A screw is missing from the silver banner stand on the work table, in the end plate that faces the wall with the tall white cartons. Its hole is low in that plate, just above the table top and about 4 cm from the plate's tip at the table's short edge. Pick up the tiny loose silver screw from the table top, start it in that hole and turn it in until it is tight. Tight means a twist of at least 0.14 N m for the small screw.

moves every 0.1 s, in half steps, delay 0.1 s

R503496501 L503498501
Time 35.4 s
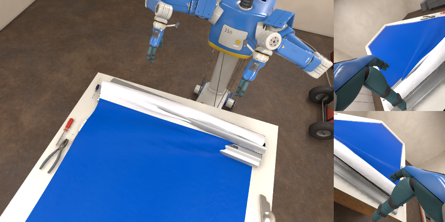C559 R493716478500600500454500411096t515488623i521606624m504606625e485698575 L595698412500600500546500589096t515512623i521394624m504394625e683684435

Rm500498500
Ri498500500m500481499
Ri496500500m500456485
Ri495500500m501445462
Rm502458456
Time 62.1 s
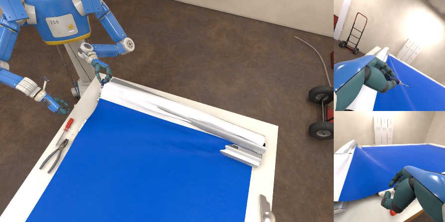C559 R375757411553580528545501411007t517531606i518563607m506543573e269736463 L423736444509528405401499490007t515463623i524441625m506442624e437763544

R495504491501542502500 L606466508506472500500e523474488
R494504489501544502500 L591470507506476500500e521476488
R494504489500544500500 L570476506504480501500e515480489
R496502489498542501500t500501500 L544482504502486499500
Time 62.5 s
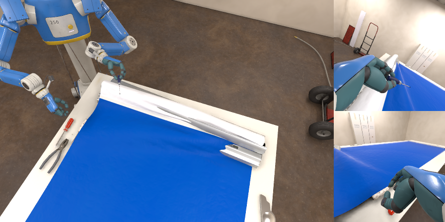C559 R374758408558580513519502402007t518531607i518563608m506543574e269738464 L444730446527533409404500472007t515463623i524441625m506442624e442759542

R497502491498542501500 L520492504
R497502491499542503500 Lt500482493i497511496m500509496
R495502491501544502500
R495504491501542502500i500499499
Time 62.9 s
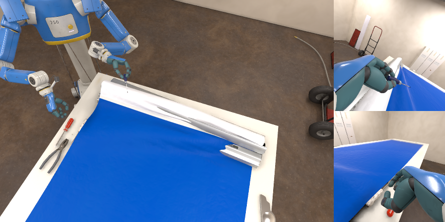C559 R374759405559581496491502400007t518531607i518563608m506543574e273742465 L450728446532534412406500466007t515463623i524441625m506442624e444757541

R497504491501542502500i500499500 Lt500485494i499510496m500507497
R499504490499542503500i500499500 Lt499489496i499508497m500505498
R498502488499542503500
R497502491498542501500 Lt500488496
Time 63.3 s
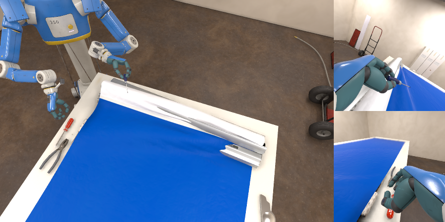C559 R373760402555581480463502407006t518532607i518563608m506543574e281744465 L450728446532534412406500466007t514464623i524441624m506442625e444757541

R496502489498542501500i500499500
R497504491501542502500e552496497
R498502488501542502500e555490494
R498504488501542502500
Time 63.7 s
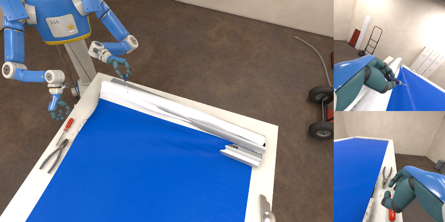C559 R372761399546582465439501421006t518532607i518562608m506543574e290745465 L450728446532534412406500466008t514464624i523441624m506442625e444757541

R498504488498542501500t500501500
R497506491499540503500
R497516492499534503500
R497528492501528502500
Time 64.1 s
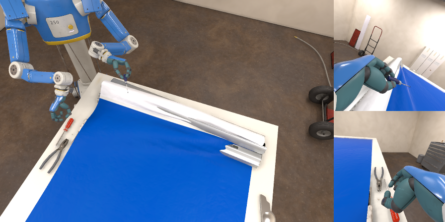C559 R372763396535582454420501440005t518532607i518562608m506543574e301744465 L450728446532534412406500466008t514464624i523441624m506442625e444757541

R498544494500518500500
R497556499500510500500 L498496501
R496562501500504500500
R496556501e504514511
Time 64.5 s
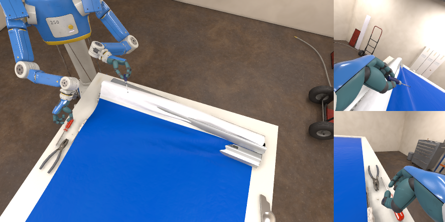C559 R371771394527582450412500452005t518533607i518562608m506543574e307745467 L450728446532534412406500466008t514464624i523441624m506442625e444757541

R496540501e500508506
R499526503 Lt502487496i499507498
R499512503
hold
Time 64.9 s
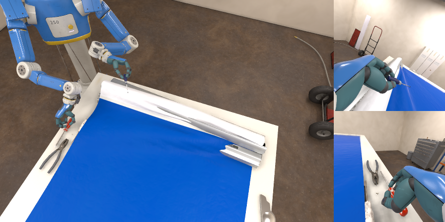C559 R371780394527582450412500453005t518533607i518562608m506543574e307747469 L450728446532534412406500466008t514464624i523441624m506442625e444757541

hold
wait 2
Lt502486495i498508497m500507497
R496496501 L496496501t502485495
hold
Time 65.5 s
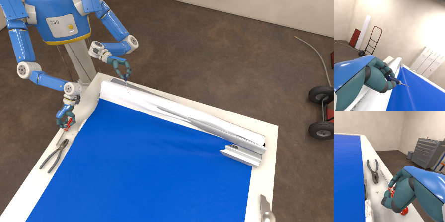C559 R371781394527582450412500453005t518533607i518562608m506543574e307747469 L450728446532534412406500466008t514464624i523441625m506442625e444757541

Lt502484494i499509497
L496496501
hold
Lt502483494m499508497
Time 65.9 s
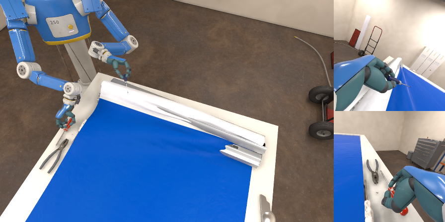C559 R371781394527582450412500453005t518533607i518562608m506543574e307748469 L450728446532534412406500466007t515464624i524441625m506442625e444757541

R497498499 Li498510496
R499502496 Lt502482493
R502508493499496498500 Lm500508496
R502514489499494498500
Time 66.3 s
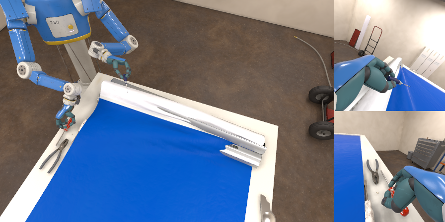C559 R371781393527582450412500453005t518533607i518562608m506543574e307747469 L450728446532534412406500466007t515464624i524442624m506442625e443757541

R503518484498492501500 Lt502481493
R505518484498492501500
R506514485500492500500
R503510490499494498500
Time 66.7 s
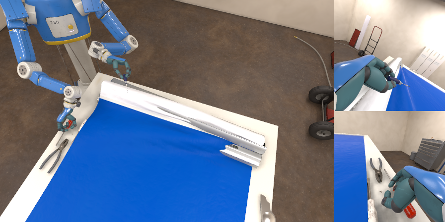C559 R373785390530582451415500448005t518533607i518562608m506543574e307747469 L450728446532534412406500466007t515464624i524442624m506442625e443757541

R500504494
R497502499
hold
hold
R499500498
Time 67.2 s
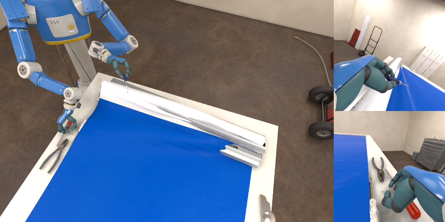C559 R373786389531582451416500446005t518533607i518562608m506543574e308747469 L450728446532534412406500466007t515464624i524442624m506442625e443757541

R501502496m500501500
R502506493
R504510492m499501500
R505514490502498499500
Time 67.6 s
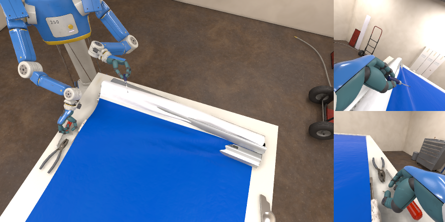C559 R374786388531582451416499446005t518533607i518562608m506544574e309747469 L450728446532534412406500466007t515464624i524442624m506442625e443757541

R505518490
R503518490m500500501 Lt502482493
R500518494
hold
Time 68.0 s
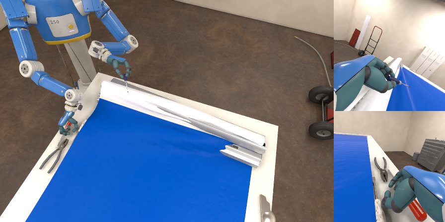C559 R375788387530582452416499446005t518533607i518562608m505544574e311746469 L450728446532534411406500466007t515464624i524442624m506442625e443757541

R497502499
L495494504500500500500
hold
hold
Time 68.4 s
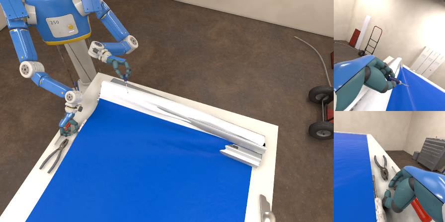C559 R375790386531582452416500446005t518533607i518562608m506544574e311746469 L450728446532534412406500466007t515464624i524442624m506442625e443757541

R498500501 L498498501
R496504501
R497504503
hold
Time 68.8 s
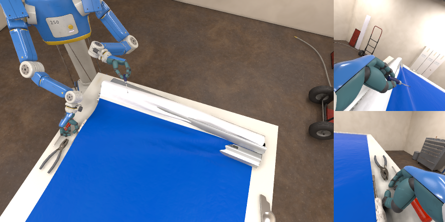C559 R375790386531582452416500446005t518533606i518562608m506544574e311746469 L450728446532534412406500466007t515464624i524442624m506442625e443757541

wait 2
Rt500504500i501495500
hold
Ri500495500
Rt499502500i500495500
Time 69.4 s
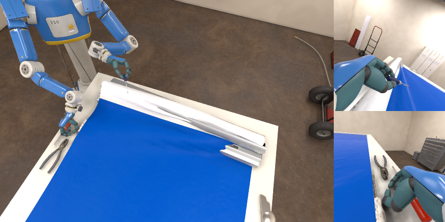C559 R375790386531582452416500446000t518535606i519558608m506544574e311746469 L450728446532534412406500466007t515464624i524442624m506442625e443757541

Ri500495500
Rt499496500
Rt499499500i500499500
R498502501t499501499i500499499m500500498
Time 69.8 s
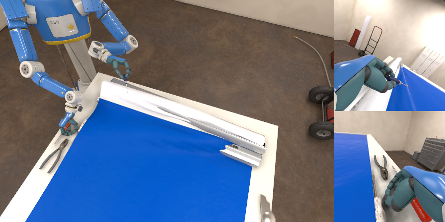C559 R375790386531582452416500446000t518537606i519553608m506544574e311746469 L450728446532534412406500466007t515464624i524442624m506442625e443757541

Rm501500497
Rt500501500
Rt500501500i500499500m500500497
Rm500500497
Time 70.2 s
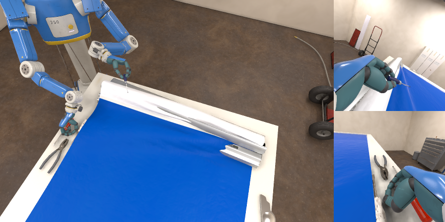C559 R375790386531582452416500446000t518537605i519553607m507544572e311746470 L450728446532534412406500466007t515464624i524442624m506442625e443757541

hold
Ri500499500 Lt503482493i498510496
Rm500500499
hold
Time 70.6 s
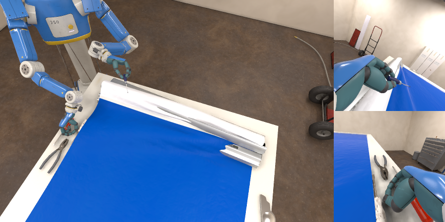C559 R375790386531582452416500446000t518538605i519552607m507544569e311746470 L450728446532534412406500466007t515464624i524442624m506442625e443757541

R498498501t500501500
R498494501
R498488501
R498480501i500499500
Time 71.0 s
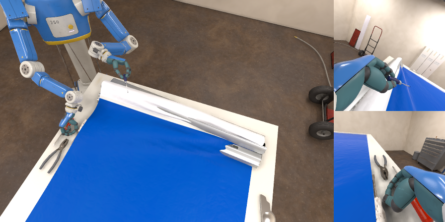C559 R375790386531582452416500446000t518538605i519551607m507544568e311746470 L450728446532534412406500466007t515464624i524442624m506442625e443757541

R496474501
R497472503
R499474503t499501500
R499476503
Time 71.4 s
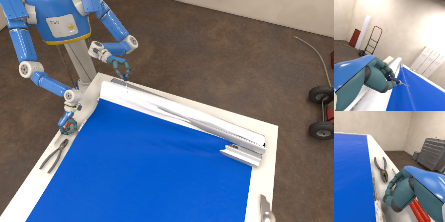C559 R375786386531582452416500446000t518538605i519551607m507544568e311746469 L450728446532534412406500466007t515464624i524442624m506442625e443757541

R498482501t500502500
R498488501
R498492501
Ri500498500
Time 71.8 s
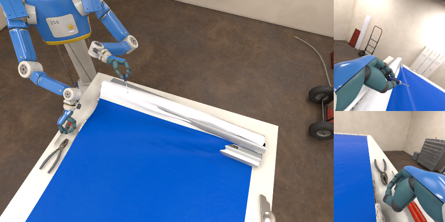C559 R375783386531582452416500446000t518539606i519551607m507544568e310745468 L450728446532534412406500466007t515464624i524442624m506442625e443757541

hold
Ri500498499
hold
R497496503i500500499m500500501
R494496508t500497500i500505500m500500502
R490498514t500494500i499509500m500499504
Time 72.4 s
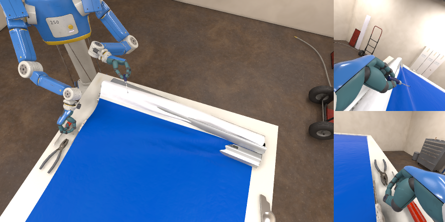C559 R375783386531582452416500446000t518539606i519551607m507544569e310745468 L450728446532534412406500466007t515464624i524442624m506442625e443757541

R487498517t500494501i499509501m500499504
R486498520
R486496522m500500502
R487498519t500499500i500501500
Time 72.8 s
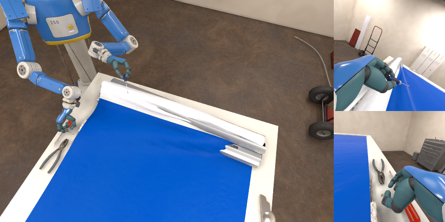C559 R373783389531582452416500446004t518533607i518561608m507543573e307747469 L450728446532534412406500466007t515464624i524442624m506442625e443757541

R490496514m499501501
hold
hold
hold
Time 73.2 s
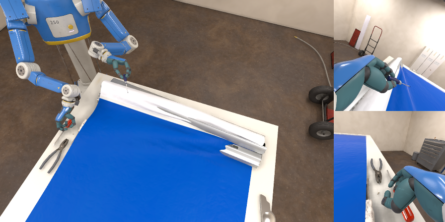C559 R371783392531582452416500446005t518532607i518561608m506543574e305749469 L450728446532534412406500466007t515464624i524442624m506442625e443757541

R498496501500496500500
R498496501500490500500
R496496499500482500500
R497496497500474500500
R496494495500466500500
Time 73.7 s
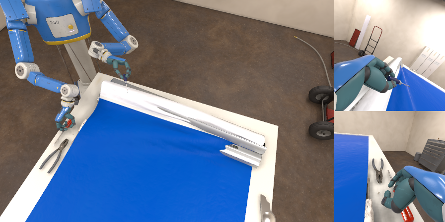C559 R372783391534582454419500441005t518532607i518561608m506544574e302749469 L450728446532534412406500466007t515464624i524442624m506442625e443757541

R496494495500460500500
R496494493499458498500e444494492
R496494493499458498500
R496494493500458500500
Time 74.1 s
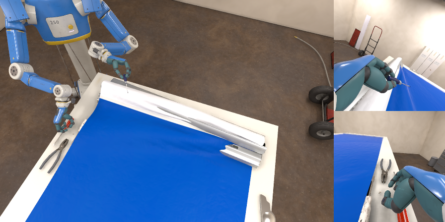C559 R372782390544582463436500423005t518532607i518561608m506544574e293750468 L450728446532534412406500466007t515464624i524442624m506442625e443757541

R497496492500458500500
R499494492500458500500
R497494492501458497500
R497494492499458498500
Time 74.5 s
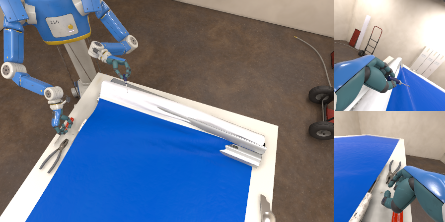C559 R372782389552582477460500408005t518532607i518561608m506544574e284748467 L450728446532534412406500466007t515464624i524442624m506442625e443757541

R497496491500458500500
R499500492500456500500
R501502491502456499500e485466482
R501506491500458500500e492466482
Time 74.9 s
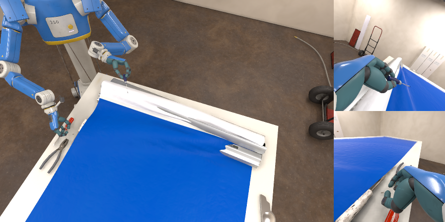C559 R372782388557582493487500401005t518532607i518561608m506544574e279744465 L450728446532534412406500466007t515464624i524442624m506442625e443757541

R501506489500458500500 Li497511495m500507497
R501508491500458500500
R501508489500460500500
R501508491500462500500
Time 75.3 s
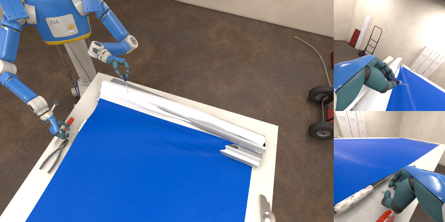C559 R372784386556582509516500401005t518532607i518561608m506544574e278738461 L450728446532534412406500466007t515464624i523441624m507442625e443757541

R502504493499466498500
R501502497499474498500
R503500501500484500500
R501498502500492500500
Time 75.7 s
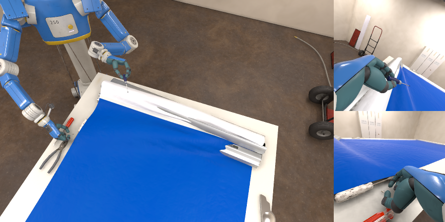C559 R373785385554582521537500407005t518532607i518561608m506544574e283736460 L450728446532534412406500466007t515464624i522441624m507442625e443757541

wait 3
Lt502481493
hold
R499498504
hold
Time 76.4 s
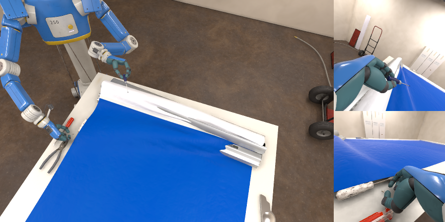C559 R373786385553582523540500408005t518532607i518561608m506544574e285736460 L450728446532534412406500466007t515464624i522441624m507442625e443757541

hold
hold
R503498503500498500500
R506500504
R510502505500496500500
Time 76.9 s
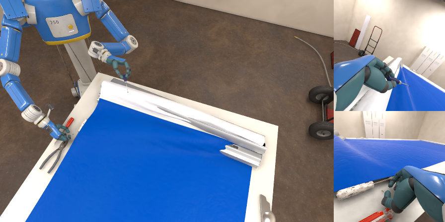C559 R373786385553582523540500408005t518532607i518561608m506544574e285736460 L450728446532534412406500466007t515464624i522441624m507442625e443757541

R513506506498496501500
R515508507500496500500
R513508506500496500500
R508506506
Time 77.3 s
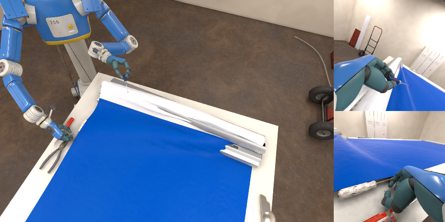C559 R375788386552582524542500409005t518532607i518561608m506544574e288737460 L450728446532534412406500466007t515464624i522441624m507442625e443757541

R504504505
hold
hold
hold
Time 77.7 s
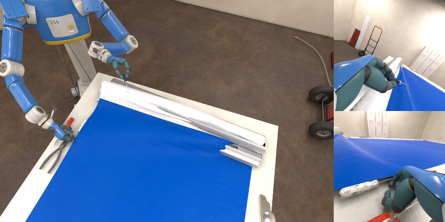C559 R377789386552582525544500410005t518532607i518561608m506544574e290737460 L450728446532534412406500466007t515464624i522441624m507442625e443757541

R499502503
R497506503
R497506503
Rm501500501 Lt501481493i499511496
Ri499500500
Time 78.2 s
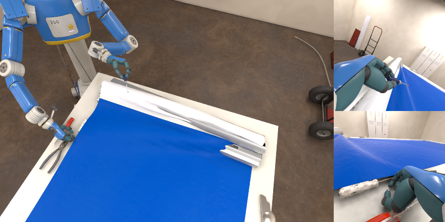C559 R377790386552582525544500410005t518533606i518561608m506544574e290737460 L450728446532534412406500466007t515464624i523441624m507442625e443757541

hold
Rt499500500
Rt499505500i500495500
hold
Rt500504500
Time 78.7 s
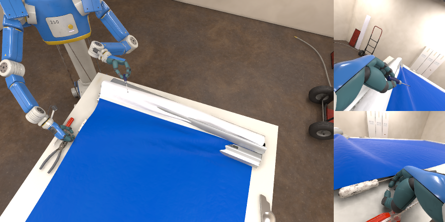C559 R377790386552582525544500410004t518533606i518560608m507543575e290737461 L450728446532534412406500466007t515464624i523441624m507442625e443757541

Ri501495500
hold
Rt499496500i500496500
Rt500498500i500499500m499500499
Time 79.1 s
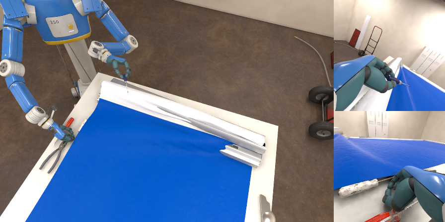C559 R377790386552582525543500410000t518537606i519554608m507543575e290737461 L450728446532534412406500466007t515464624i523441624m507442625e443757541

R499502503t500500499m499500497
hold
Rt499502500i500499500m500500497
Rm500500497
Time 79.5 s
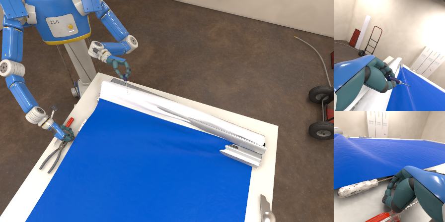C559 R377790386552582525543500410000t518536605i519553607m506544572e290737461 L450728446532534412406500466007t515464624i523441624m507442625e443757541

Rm500500497
hold
hold
R499498503m500500499
R499496503
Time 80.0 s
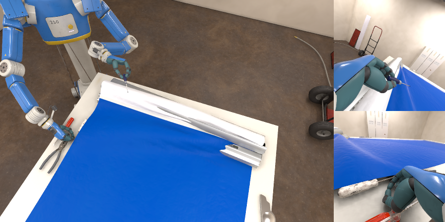C559 R377790386552582525543500410000t518536606i519553607m506544569e290737460 L450728446532534412406500466007t515464624i523441624m507442625e443757541

R499492503
R499488503
R499482503t500502499i500498499
R499478503
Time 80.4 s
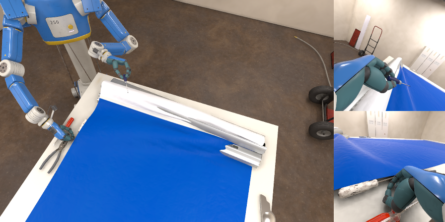C559 R377789386552582525543500410000t517537606i519553608m506544568e290737460 L450728446532534412406500466007t515464624i523441624m507442625e443757541

R499476504
R499476504
R499478503
R498480501
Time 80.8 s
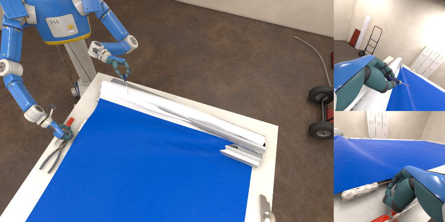C559 R376786386552582525543500410000t517537606i519553608m506544568e288736460 L450728446532534412406500466007t515464624i523441624m507442625e443757541

R499484503
R499488503
hold
hold
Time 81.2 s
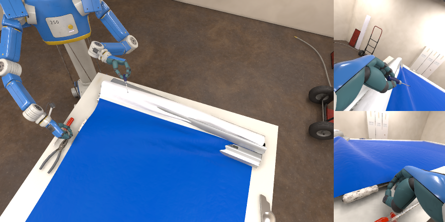C559 R376783386552582525543500410000t517537606i519553608m506544568e287735459 L450728446532534412406500466007t515464624i523441624m507442625e443757541

hold
R499486504
R499472504
R499450504
R499438504499504498500
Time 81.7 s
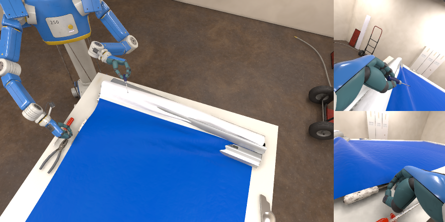C559 R377781386552582525544500410000t517537606i519553608m506544568e287734459 L450728446532534412406500466007t515464624i523441624m507442625e443757541

R501430508497512499500e469470489
R500434513499518496500e463472491
R501444516499526496500
R503458520498532494500
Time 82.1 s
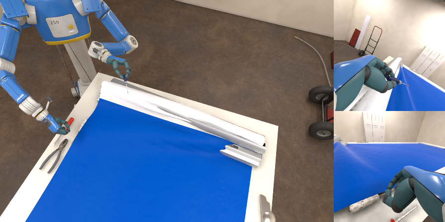C559 R377769387554582521538499407000t517537606i519553608m506544568e281729457 L450728446532534412406500466007t515464624i523441624m507442625e443757541

R506468525498538494500
R506472525497540492500
R508474525497540492500
R506472525497540492500
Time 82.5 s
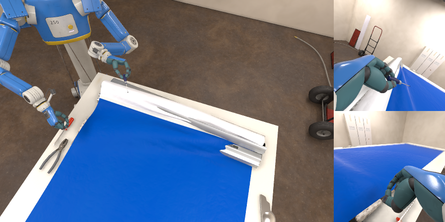C559 R378763390560580507515497401000t517537606i519553608m506544568e275729458 L450728446532534412406500466007t515464624i523441624m507442625e443757541

R508472525497540492500
R508472525497540492500
R508474525496540493500
R508474523496540493500e530516502
